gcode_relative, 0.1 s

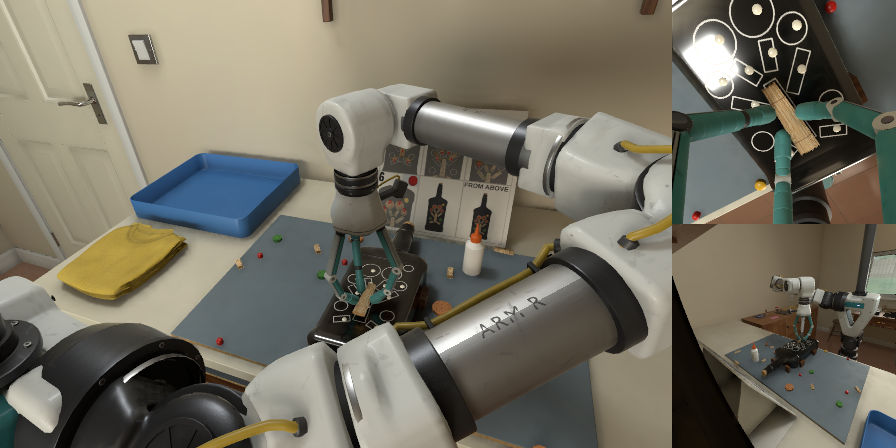R 442 -134 104, 0 0 -100, -82 -57 0, 19, tips 0 -15 198, 16 9 199, -13 6 198. Camera 5 -362 576, 71 44 -55, 48 -87 -7

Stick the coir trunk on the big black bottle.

G91 G1 X0.4 Y-0.1 Z-2.6 A0.4 B-0.1 C0.5 S3.7
